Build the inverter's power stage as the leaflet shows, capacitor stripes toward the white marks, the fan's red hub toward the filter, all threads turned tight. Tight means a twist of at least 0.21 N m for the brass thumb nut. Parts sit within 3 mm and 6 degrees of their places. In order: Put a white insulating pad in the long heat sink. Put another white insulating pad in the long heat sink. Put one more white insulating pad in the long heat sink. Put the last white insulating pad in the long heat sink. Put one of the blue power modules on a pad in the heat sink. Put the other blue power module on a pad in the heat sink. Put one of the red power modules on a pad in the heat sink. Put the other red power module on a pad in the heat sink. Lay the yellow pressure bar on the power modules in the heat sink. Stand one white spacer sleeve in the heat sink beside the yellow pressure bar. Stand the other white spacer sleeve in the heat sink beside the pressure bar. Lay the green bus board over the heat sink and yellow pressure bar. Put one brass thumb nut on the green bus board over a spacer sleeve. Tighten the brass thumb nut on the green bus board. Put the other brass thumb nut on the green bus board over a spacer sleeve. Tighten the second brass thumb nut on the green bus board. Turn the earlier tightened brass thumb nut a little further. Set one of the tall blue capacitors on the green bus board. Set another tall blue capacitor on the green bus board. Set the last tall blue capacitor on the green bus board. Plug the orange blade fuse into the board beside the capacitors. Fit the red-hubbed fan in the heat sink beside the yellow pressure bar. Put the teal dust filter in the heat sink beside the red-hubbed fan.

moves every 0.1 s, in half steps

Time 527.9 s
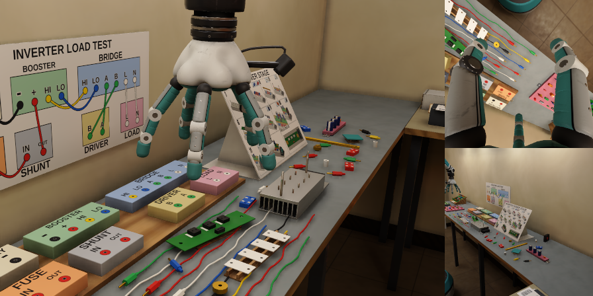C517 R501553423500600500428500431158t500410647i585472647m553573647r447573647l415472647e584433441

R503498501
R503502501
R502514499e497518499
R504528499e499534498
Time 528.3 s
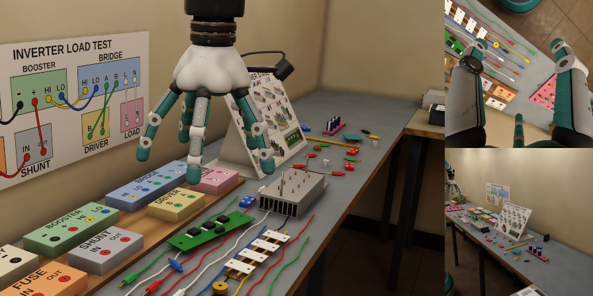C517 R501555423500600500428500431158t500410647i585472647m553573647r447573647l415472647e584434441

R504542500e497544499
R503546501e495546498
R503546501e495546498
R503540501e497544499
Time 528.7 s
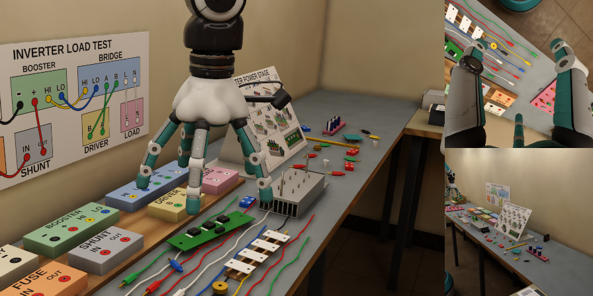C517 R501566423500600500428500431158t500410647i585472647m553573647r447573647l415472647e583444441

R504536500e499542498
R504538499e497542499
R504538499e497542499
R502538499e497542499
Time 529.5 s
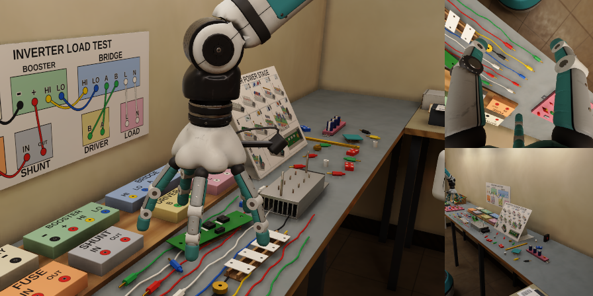C517 R501581423500600500428500431158t500410647i585472647m553573647r447573647l415472647e584460441

hold
hold
hold
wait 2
Ri505498498l495498498
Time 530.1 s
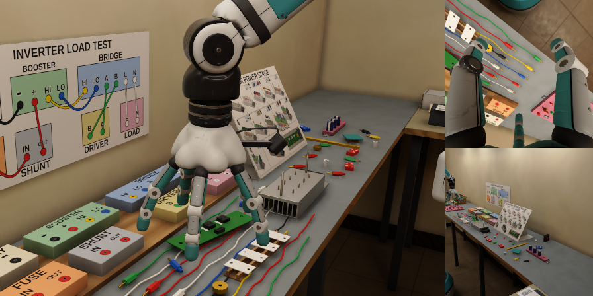C517 R501580423500600500428500431158t500410647i585472647m553573647r447573647l415472647e584461441

Ri514496493l486496493
Ri518494490l482494490
Ri520494486l480494486
Ri515495488l485495488
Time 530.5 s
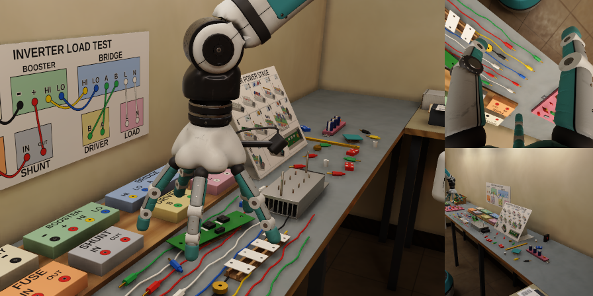C517 R501580423500600500428500431158t500410647i604466637m553573647r447573647l396466637e584461441

hold
hold
hold
R511506517t500502500m499498500r501498500
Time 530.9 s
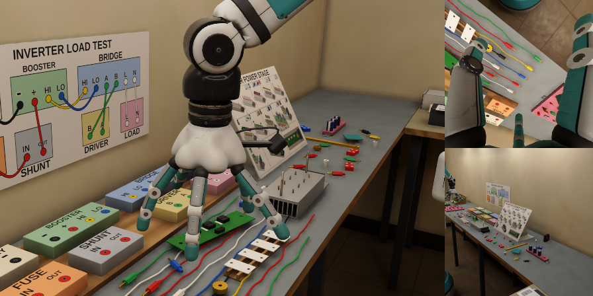C517 R501580423500600500428500431158t500410647i612463629m553573647r447573647l388463629e584461441

R520514535500498500500t500505500m497496500r503496500
R531526552500496500500t500508500m495493500r505493500
R538538564500492500500t500510500m494492500r506492500
R541548572500490500500t500510500m494492500r506492500
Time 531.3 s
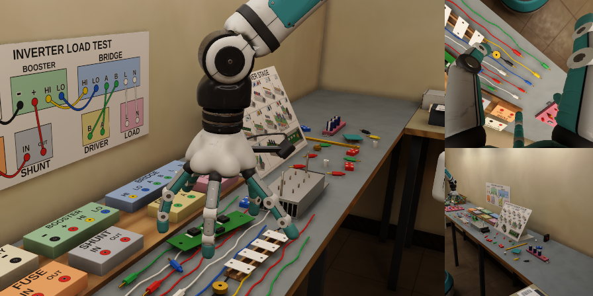C517 R506586433500600500430500428145t500419647i612463629m547565647r453565647l388463629e585459445

R541550576501488502500t500508500m494492500r506492500
R540550579501486502500t500506500m494492500r506492500
R535552579500486500500t500505500m494491500r506491500
R528558577500486500500t500506500m494491500r506491500
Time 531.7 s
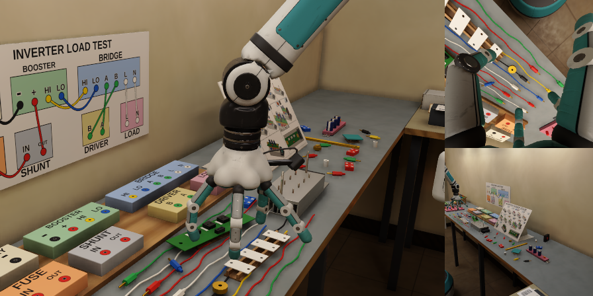C517 R514598450500600499438499422122t500429647i612463629m540555647r460555647l388463629e584460452

R520562574502488499500t500507500m494491500r506491500
R515562565502490499500t500508500m493491500r507491500
R511560556500490500500t500508500m493491500r507491500
R508548542501492502500t500508500m493491500r507491500
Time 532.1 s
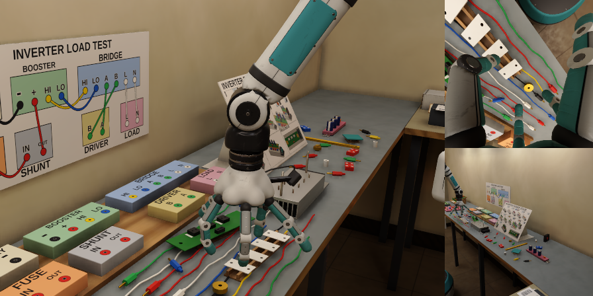C517 R517610463500600499444500417101t500437647i612463629m533545647r467545647l388463629e577467460

R505532528t500508500m493491500r507491500
R505516513t500508500m493491500r507491500
Rt500509500m493490500r507490500
Rt500510500m493490500r507490500
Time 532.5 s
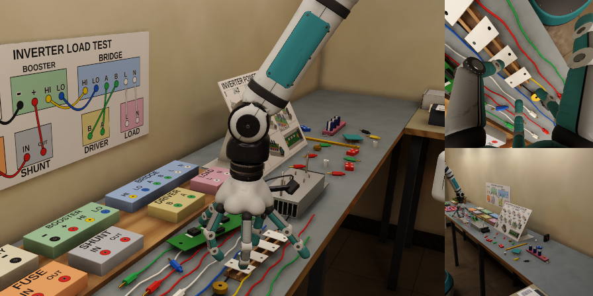C517 R517617469500600500446500416076t500447647i612463629m525534647r475534647l388463629e575470462

Rt500511500m493490500r507490500
Rt500511499m493491499r507491499
Rt500511499m496495499r504495499
R503496501t500511500m497496500r503496500
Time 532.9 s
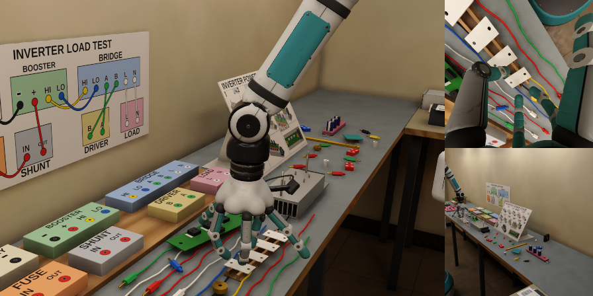C517 R517617469500600500446500416048t500461647i612463629m517523647r483523647l388463629e575470462

Rt500511500
R504496499t500503499m498497499r502497499
Rt500515493i497501503m491487493r509487493l503501503
Rt500502500i501500500m501500500r500500499l499500500
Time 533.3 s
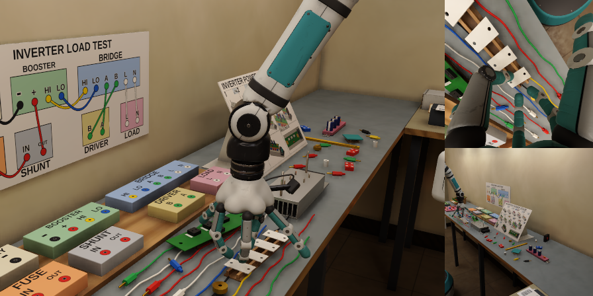C517 R518616468500600500446500416029t500474644i612464630m512517645r488517645l388464630e575469462

R503498501t500503499i500500501m498497499r502497499l500500501
R501506502t500494503i501500499m504506503r496506503l499500499
R500520500t500497502r498503502
R500528500t500506498i499500501m497497498r502497498l501500501
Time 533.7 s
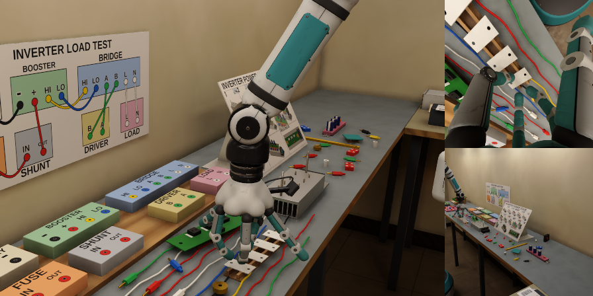C517 R517618469500600500446500416032t500474646i610464632m513518646r487518646l390464632e574471462

R500526500t500515493i497501502m492490494r507490494l503501502
R502516499t500499501i504499496m502502501r498503501l496499496
Ri504499496l496499496
hold
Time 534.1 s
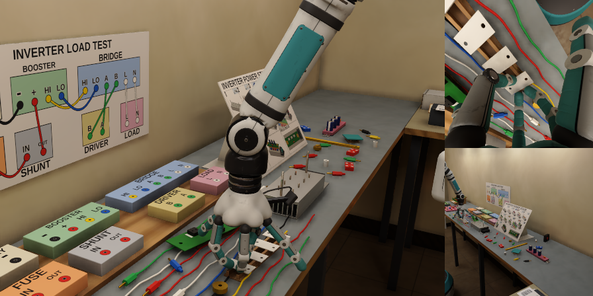C517 R517622469500600500446500416026t500478645i611464630m512516645r488517645l389464630e572474462

Rm503505502
Rm501502501
Rt500503500m498497500r501498500
Rt500507500m496494500r504495500
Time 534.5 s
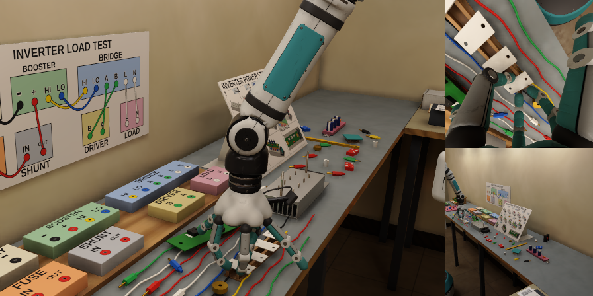C517 R517622468500600500446500416031t500477646i613464629m514519647r486519646l387464629e572473462

Rt500509500m494492500r506492500
R503500501t500510500m494491500r507491500
Rt500501499i499500501m499499499r500499499l501500501
Rt500503497i496501503m498497497r501498497l504501503
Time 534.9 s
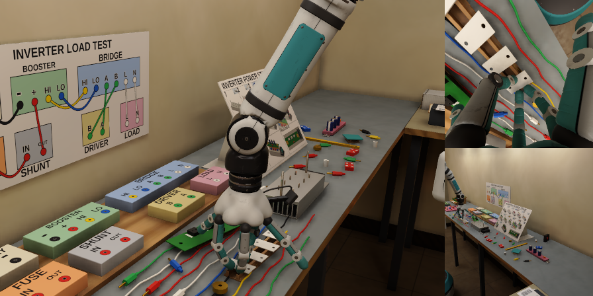C517 R517622468500600500446500416020t500482647i612464629m510515647r490515647l388464629e572473462

Rt500506495i494502505m496495495r502496495l506502505
Rt500507496i494502505m496494496l506502505
Ri494502505r502495497l506502505
Ri494502505l506502505
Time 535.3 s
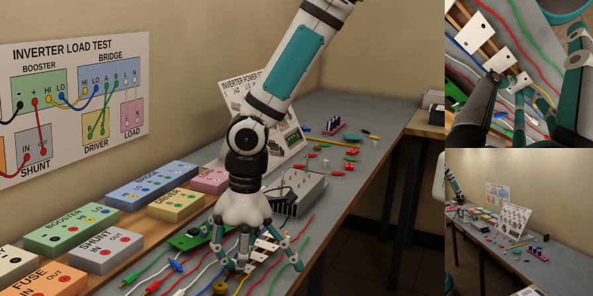C517 R517622469500600500446500416019t500482646i605466635m509515646r491516645l395466635e572474462

Ri494502504l506502504
Ri494502504l506502504
Ri493502504l507502504
R505492502i493502504l507502504
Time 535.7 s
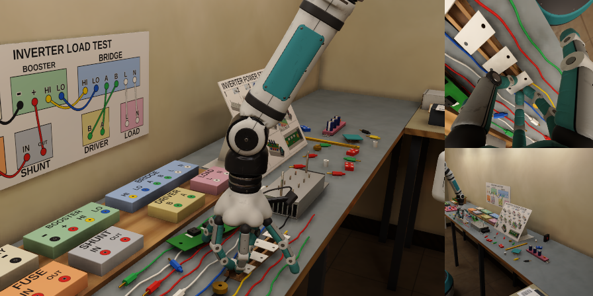C517 R517622469500600500446500416019t500482646i599468640m509515646r491516645l401468640e572474462

R510478505500498500500i493502504l507502504
R524464516
R542454531i495502503l505502503
R557446546500498500500
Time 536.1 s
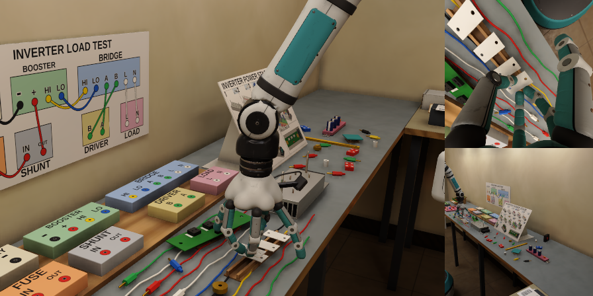C517 R523615473500600500447500415019t500482646i591471644m509515646r491515645l409471644e577468464

R563440557
R559440569500498500500
R548442578500496500500
R531450591
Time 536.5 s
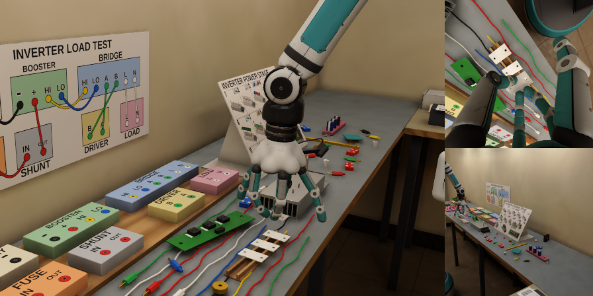C517 R534602489499600500449499414019t500482646i589471645m509515646r491515645l411471645e590457470

R513460600499496498500
R509470606
R514474606502496499500
R525476606502496499500
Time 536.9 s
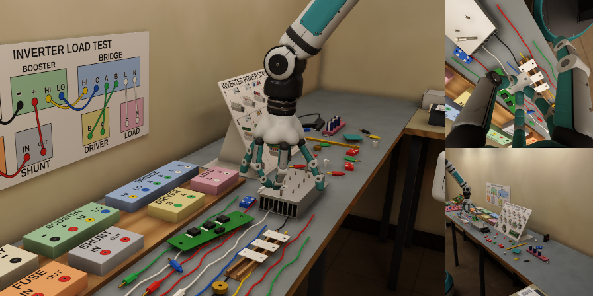C517 R536596512500600499452499412019t500482646i589471645m509515646r491515645l411471645e595456479

R533478605502496499500
R536482604
R538488603501496502500
R538502597
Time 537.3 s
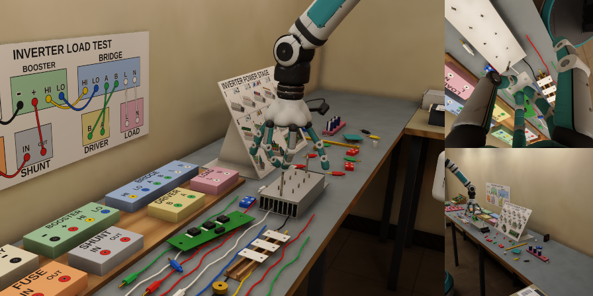C517 R544593535499600499454499411019t500482646i589471645m509515646r491515645l411471645e599458488

R537520589502498499500
R528542566
R515560539
R503564514
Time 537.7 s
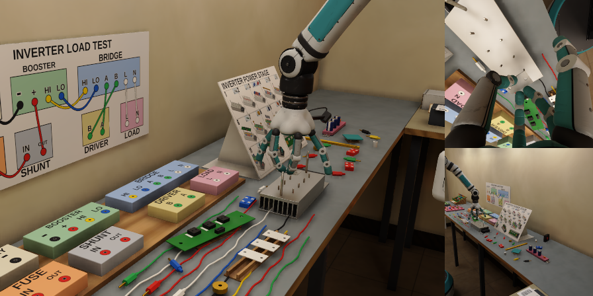C517 R548604547500600499455499411019t500482646i589471645m509515646r491515645l411471645e598464498

R498554501
R498536494
R500514496
hold
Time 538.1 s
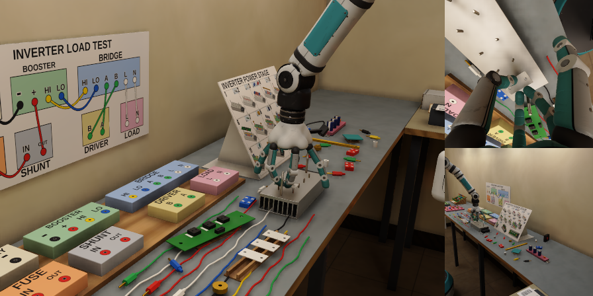C517 R548610547500600500454500411019t500482646i589471645m509515646r491515645l411471645e594469501

hold
R502500499
R500502496
R500504496
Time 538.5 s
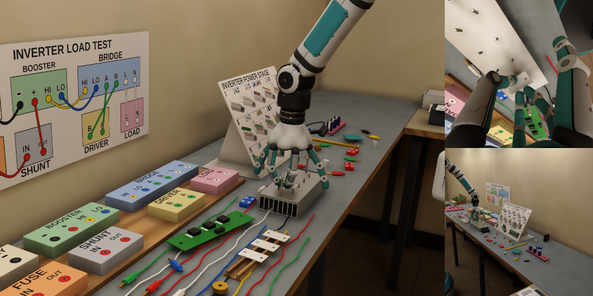C517 R547610547500600500454500411019t500482646i589471645m509515646r491515645l411471645e594469501

R501504497
R502504499
R502506499
R504508499
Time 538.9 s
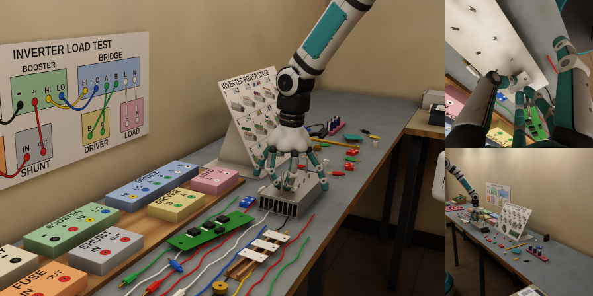C517 R547612546500600500454500411019t500482646i589471645m509515646r491515645l411471645e594470501

R504508499
R502508499
R503508501
R503506501
